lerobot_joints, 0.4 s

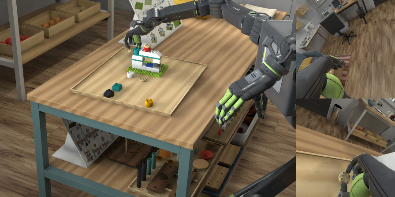R joints 99 79 -117 66 -111 46 -117, 471 -689 31, 10 6 -99, 51 -86 0, 15, tips 17 25 107, 17 67 108, 6 45 65, -10 41 57, -22 42 52. L joints 15 100 21 124 97 -84 37, 357 354 294, 0 0 -100, -100 0 0, 96, tips 15 12 123, 21 -106 124, 4 -106 125, -13 -107 122, -28 -104 102. Torso joints 320. Base. Camera 817 1325 912, -19 -85 -49, -98 19 4
{"right_j1.pos": 99.1, "right_j2.pos": 79.3, "right_j3.pos": -117.0, "right_j4.pos": 66.5, "right_j5.pos": -110.9, "right_j6.pos": 46.4, "right_j7.pos": -117.0, "right_grip.pos": 16, "right_thumb_x.pos": 16.9, "right_thumb_y.pos": 25.4, "right_thumb_z.pos": 106.8, "right_index_x.pos": 17.5, "right_index_y.pos": 66.7, "right_index_z.pos": 107.8, "right_middle_x.pos": 6.1, "right_middle_y.pos": 44.8, "right_middle_z.pos": 64.6, "right_ring_x.pos": -9.7, "right_ring_y.pos": 41.2, "right_ring_z.pos": 57.5, "right_little_x.pos": -21.8, "right_little_y.pos": 41.6, "right_little_z.pos": 51.9, "left_j1.pos": 15.3, "left_j2.pos": 99.9, "left_j3.pos": 21.4, "left_j4.pos": 124.0, "left_j5.pos": 97.4, "left_j6.pos": -84.4, "left_j7.pos": 37.4, "left_grip.pos": 100, "left_thumb_x.pos": 15.0, "left_thumb_y.pos": 12.0, "left_thumb_z.pos": 123.1, "left_index_x.pos": 21.1, "left_index_y.pos": -105.6, "left_index_z.pos": 124.2, "left_middle_x.pos": 4.0, "left_middle_y.pos": -106.2, "left_middle_z.pos": 125.3, "left_ring_x.pos": -12.6, "left_ring_y.pos": -106.9, "left_ring_z.pos": 121.5, "left_little_x.pos": -28.2, "left_little_y.pos": -104.4, "left_little_z.pos": 102.2, "t1.pos": 320.0, "forward.pos": 0.0, "left.pos": 0.0, "turn_left.pos": 0.0}

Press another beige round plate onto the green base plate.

{"right_j1.pos": 99.9, "right_j2.pos": 79.6, "right_j3.pos": -116.3, "right_j4.pos": 66.8, "right_j5.pos": -110.9, "right_j6.pos": 47.7, "right_j7.pos": -117.9, "right_grip.pos": 0, "right_thumb_x.pos": 16.4, "right_thumb_y.pos": 28.1, "right_thumb_z.pos": 105.3, "right_index_x.pos": 17.6, "right_index_y.pos": 62.5, "right_index_z.pos": 105.8, "right_middle_x.pos": 6.1, "right_middle_y.pos": 44.9, "right_middle_z.pos": 63.1, "right_ring_x.pos": -10.2, "right_ring_y.pos": 42.0, "right_ring_z.pos": 56.5, "right_little_x.pos": -21.6, "right_little_y.pos": 41.9, "right_little_z.pos": 51.2, "left_j1.pos": 15.3, "left_j2.pos": 99.9, "left_j3.pos": 21.4, "left_j4.pos": 124.0, "left_j5.pos": 97.4, "left_j6.pos": -84.4, "left_j7.pos": 37.4, "left_grip.pos": 100, "left_thumb_x.pos": 15.0, "left_thumb_y.pos": 12.0, "left_thumb_z.pos": 123.1, "left_index_x.pos": 21.1, "left_index_y.pos": -105.6, "left_index_z.pos": 124.2, "left_middle_x.pos": 4.0, "left_middle_y.pos": -106.2, "left_middle_z.pos": 125.3, "left_ring_x.pos": -12.6, "left_ring_y.pos": -106.9, "left_ring_z.pos": 121.5, "left_little_x.pos": -28.2, "left_little_y.pos": -104.3, "left_little_z.pos": 102.2, "t1.pos": 320.0, "forward.pos": 0.0, "left.pos": 0.0, "turn_left.pos": 0.0}
